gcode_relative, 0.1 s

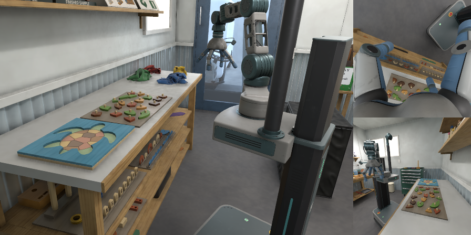R 448 -334 1042, 0 1 -100, 0 100 1, 125, tips 0 -71 158, 124 0 138, 0 73 158, -124 0 138. Base. Camera -291 1015 1309, 56 -75 -36, -79 -61 3

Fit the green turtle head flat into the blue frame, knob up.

G91 G1 X2.1 Y-5.6 Z-1.2 A0.0 B0.0 C0.0 S105.6
M100 (thumb) 0.0 2.3 0.2
M100 (middle) 0.0 -3.2 0.1
